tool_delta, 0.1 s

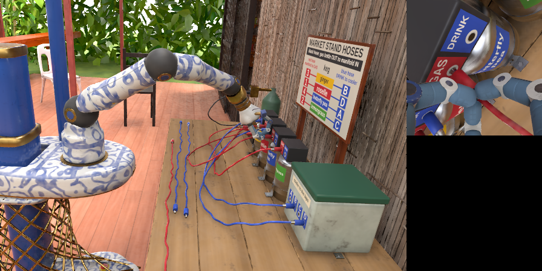R 275 424 1150, 62 78 4, -78 62 -4, 3, tips 0 -7 128, 10 4 134, -10 4 134. Base. Camera 606, 3 36 93, 100 -7 0

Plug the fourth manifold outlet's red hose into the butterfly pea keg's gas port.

R501492506500500500497t500502499i486495490m514494490 B500500500
